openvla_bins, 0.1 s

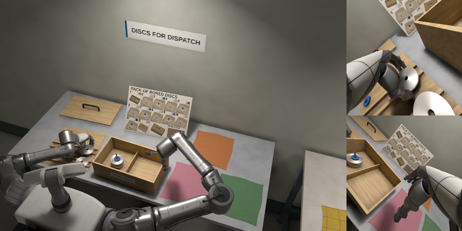R -50 226 1676, -2 73 68, 3 -68 73, 104, tips 9 -10 133, 25 112 135, 6 113 135, -11 113 131. L -528 204 1975, 0 71 70, -42 64 -65, 67, tips 11 -5 134, 26 -89 135, 7 -88 135, -11 -47 60. Base. Camera 1539, 2 -73 -68

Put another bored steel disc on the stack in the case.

128 128 128 128 128 128 255 128 128 128 128 128 128 128 128 128 128 128 128 128 126 126 128 128 128 130 128 128 128 128 128 128 128 128 128 128 128 128 128 128 128
